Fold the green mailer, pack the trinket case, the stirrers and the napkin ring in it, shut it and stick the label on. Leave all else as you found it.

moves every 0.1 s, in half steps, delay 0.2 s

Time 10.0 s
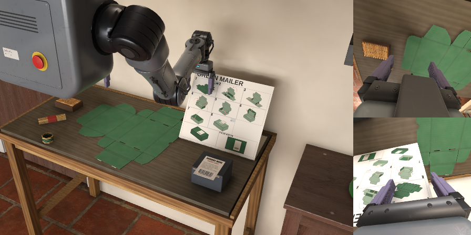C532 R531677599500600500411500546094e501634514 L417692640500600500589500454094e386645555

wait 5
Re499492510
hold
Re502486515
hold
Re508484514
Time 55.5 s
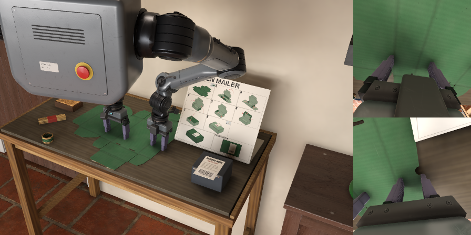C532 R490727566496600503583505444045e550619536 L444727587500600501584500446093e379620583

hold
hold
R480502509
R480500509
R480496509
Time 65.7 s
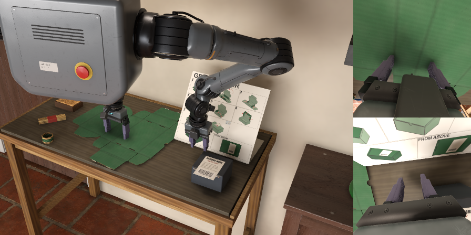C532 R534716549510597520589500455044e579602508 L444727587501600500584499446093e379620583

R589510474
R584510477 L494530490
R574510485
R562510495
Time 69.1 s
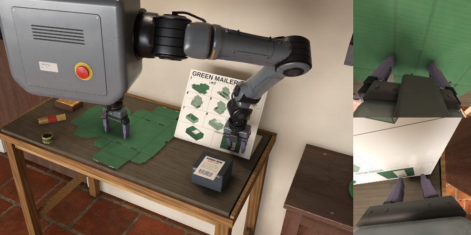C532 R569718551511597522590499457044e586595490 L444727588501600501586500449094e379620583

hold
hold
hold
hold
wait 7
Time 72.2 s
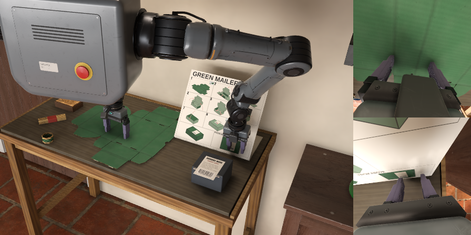C532 R568718550511597522590499457044e586594490 L444727588501600501585500448094e379620583

R444492474498500501500
R431494491497500502500
R416496511494500501500e488516560
R408498525494500501500e477522585
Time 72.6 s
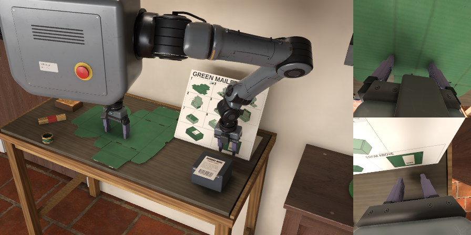C532 R557716546510597521590500457044e586595488 L444727588501600501585500448094e379620583

R403498532493500504500
R405500527492502507500
R405504520493504508500
R406506512493504511500
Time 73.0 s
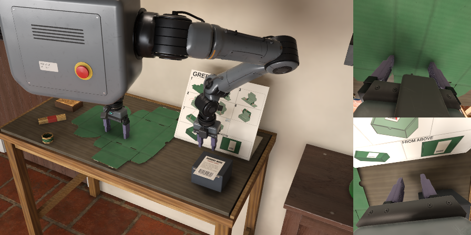C532 R536716552508598517590500457044e581599504 L444727588501600501585500448094e379620583

R406508510494504513500
R406508510494504513500e460524555
R407510507492506514500e457524554
R408510509494506513500e457528545
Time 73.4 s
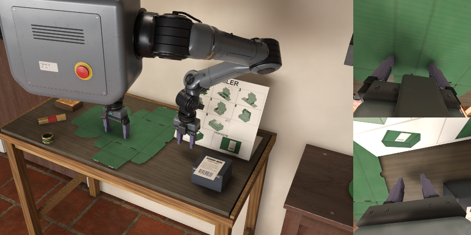C532 R516717556500599512589505454044e573606518 L444727588501600501585500448094e380620583

R416514506495504512500e457528538
R430520506494504510500
R451528507
R467534507
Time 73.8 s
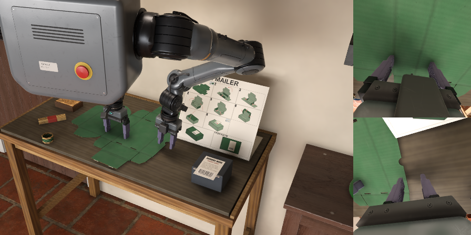C532 R496719558491599507586511450044e564612528 L444727588501600501585500448094e380620583

R481532504
R488524502
R489514501
R488508502
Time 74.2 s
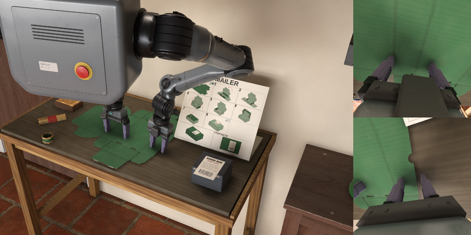C532 R489726561490599506585512449044e556617532 L444727588501600501585500448094e380620583

R484506504501500502500
R479504507
R479504507
R479504507
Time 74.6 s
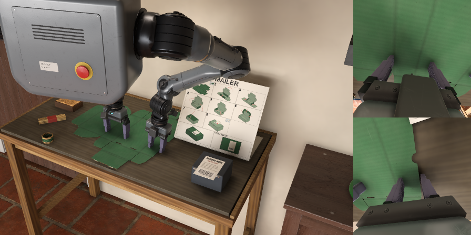C532 R487727562491599505586510449045e554618534 L444727588501600501585500448094e379620583

R474502510
R470502512
R470500512504500507506
hold
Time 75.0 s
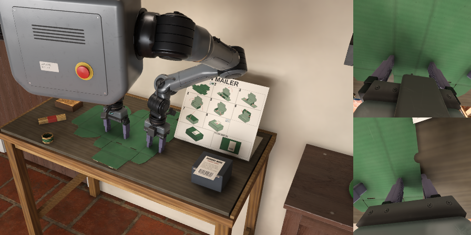C532 R487727563493600504586508449048e551619536 L444727588500600501585500448093e379620583

R470496512
hold
R470492512
R470490512
R472490511
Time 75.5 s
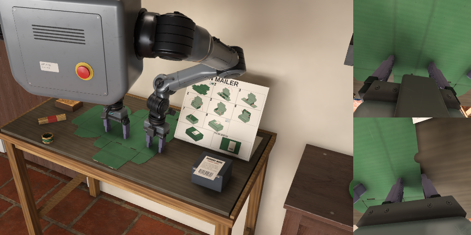C532 R486727563494600504585507449048e550619537 L444727588500600501585500448092e379620583

R472490511
R472490511
hold
hold
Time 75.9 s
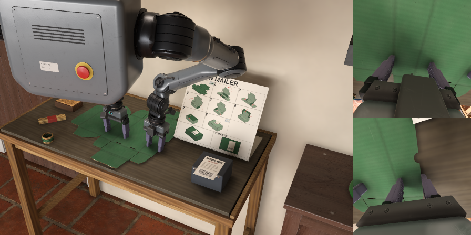C532 R486726563493600504585508449048e550619536 L443727588501600500585499447092e379620583

hold
hold
hold
hold
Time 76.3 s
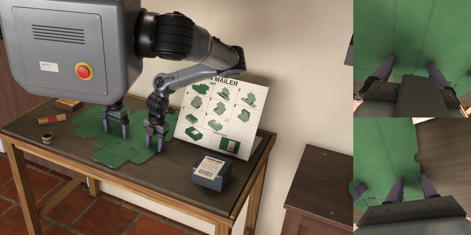C532 R486726563494600504585508449048e550619537 L443727588501600501585500447092e379620583

hold
hold
R503500494
hold
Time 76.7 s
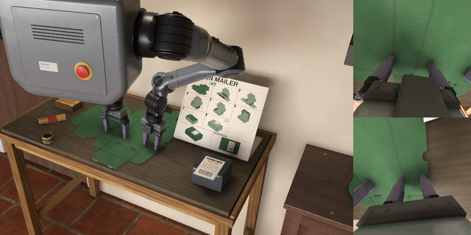C532 R482725565490599506585512449044e550619537 L443727588501600501585500447092e379620583

hold
hold
hold
hold
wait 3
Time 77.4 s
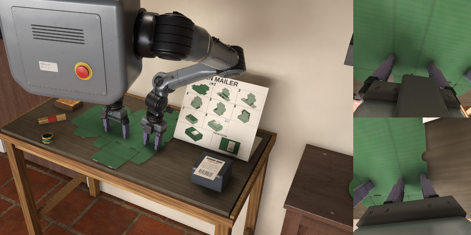C532 R483725565490599506585512449044e551619536 L443727588501600501585500447092e379620583

hold
hold
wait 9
R504502491
R507502489
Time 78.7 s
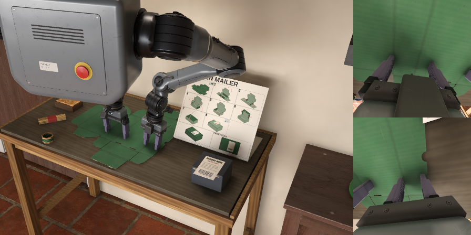C532 R483725565490599506585512449044e551619536 L443727588501600501585500447092e379620583

R514502485500502500500
R517500481
R516494479497504499500
R511488480496510498500
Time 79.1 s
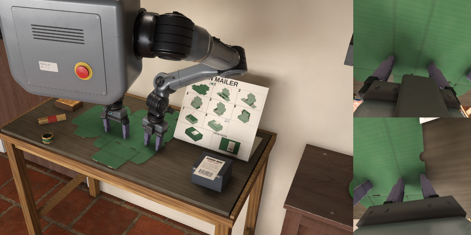C532 R484725564490599507585512449044e552619535 L443727588501600501585500447092e379620583

R501486477495526496500 L496526484
R488490467494544494500
R477496465495556496500 L496524484
R475500464496564498500e484524496
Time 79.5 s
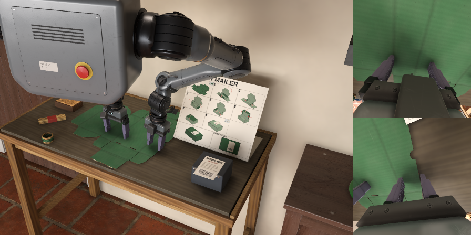C532 R486723560492600505579510440044e554618534 L443727588501600501585500447092e379620583

R474500462497568499500e483526494
R474500462499568498500e482530492
R475502461499568498500
R475502461499568498500
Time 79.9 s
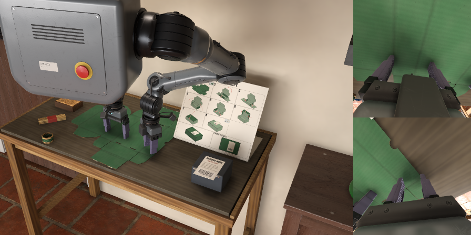C532 R481722553496600505544506410044e551624532 L443727588501600501585500447092e379620583

R474500462500568500500
R474500462500568500500e471530494
R475504464502566499500e467512514
R475508468502560499500e464498530
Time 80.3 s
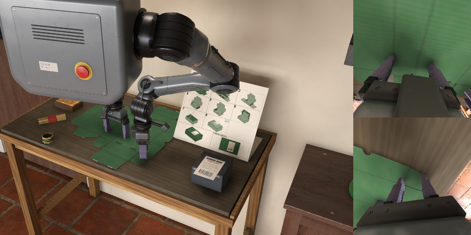C532 R475721546500600506493506400044e546631530 L443727588501600501585500447092e379620583

R480516481500544500500e470500520
R486524492500526500500
R495526499500512500500
R500522504
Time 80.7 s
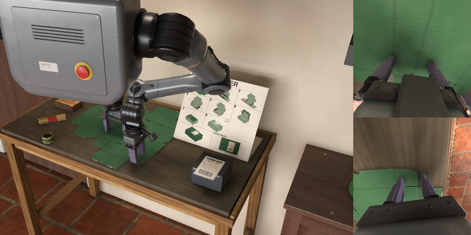C532 R470723541503600507452508412044e539633533 L443727588501600501585500447092e379620583

R507512508
R510506510
R512504514
R512504514
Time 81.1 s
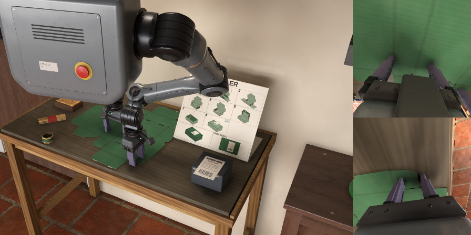C532 R469727542503600506448507415045e538634532 L443727588501600501585500447092e379620583

R509502508
hold
R509498508
R508494509
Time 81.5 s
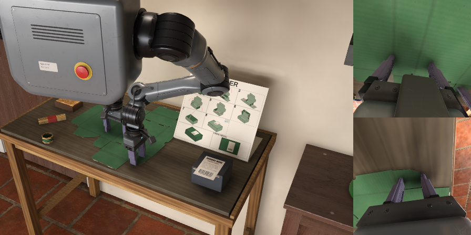C532 R470727543503600505448506415045e539634533 L443727588501600501585500447092e379620583

R507488508
R507480508502500499500
R509474511
R511472512500500500500e509474520
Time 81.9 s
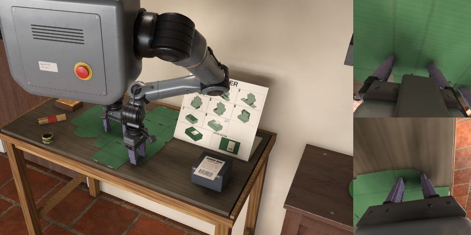C532 R470726543503600505448506415045e539633533 L443727588501600501585500448092e379620583

R514470517e511460531
R517470522500502500500e512454533
R523470528e512450530
R528472537e518458520
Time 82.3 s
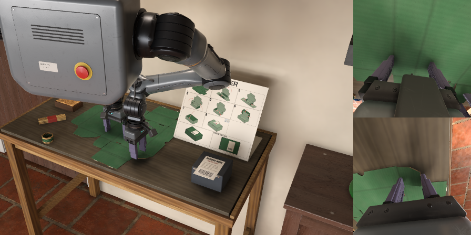C532 R471720545502600503448504415046e540628537 L443727588501600501585500448093e379620583

R532480544504500500500e526470506
R535492545508500502500
R532510539517498509500
R528530528522498515500e561512442
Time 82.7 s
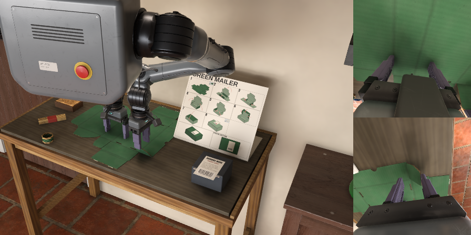C532 R475713551500600502448502415046e544619541 L443727588501600501585500448093e379620583

R520548511520500519500
R510562494515502522500
R495502491500498500500 L498502492500500500500
hold
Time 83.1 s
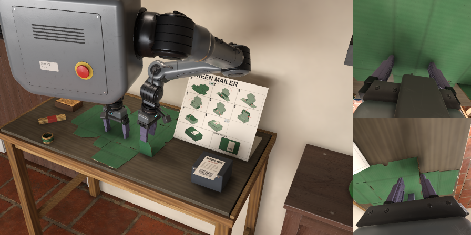C532 R480710559488599510447503415043e556617533 L443727588501600501585500448093e379620583

hold
hold
hold
hold
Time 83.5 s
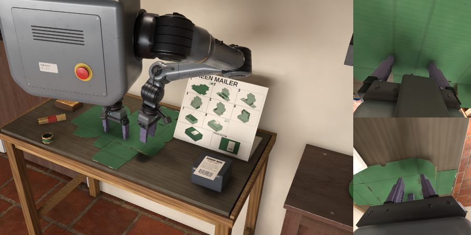C532 R479710557488599509448502415044e555618533 L443727587501600501585500448094e379620583

R495502491 L500504500
R488502479501500502500 L500506500
R477504460501500506500 L500510500
R470506448502500508500 L500512500
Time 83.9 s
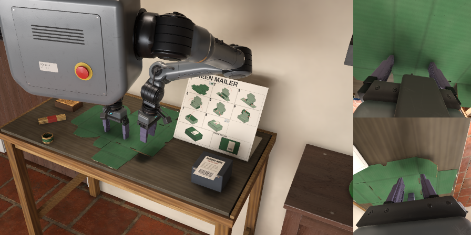C532 R479710557488599510448503415044e555618533 L443727587501600501585500448094e379620583

R470514448501500506500 L500516500
R474524459501500506500 L500520500
R487532477503498505500e503514482
R500534496503500505500
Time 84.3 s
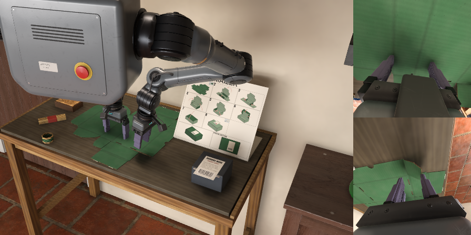C532 R473712547484598511448501415044e556622529 L443727587501600501585500448094e379620583

R509524511502500503500 L500522500
R514512517
R516498523501500502500
R517492525
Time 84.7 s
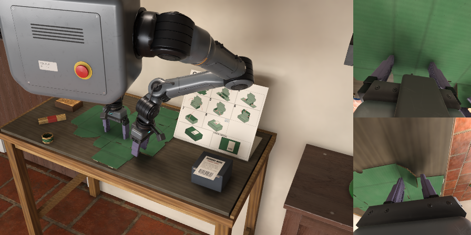C532 R471718545480597513448501415044e557624526 L443727587501600501585500448094e379620583

R518490524
R517490522
R513492515
R507496508
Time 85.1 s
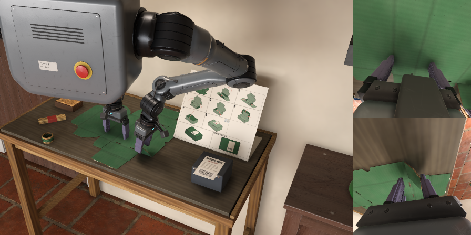C532 R474717551479597513448501415044e558622526 L443727588501600501585500448094e379620583

R504498502
hold
hold
hold
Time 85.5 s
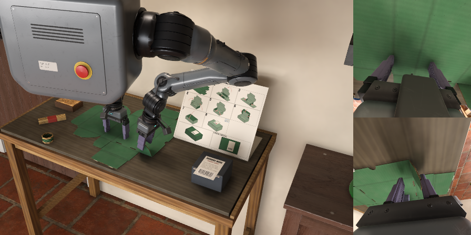C532 R476716553480597513448501415044e559621526 L443727588501600501585500448094e379620583

hold
hold
R501500502
R502500503
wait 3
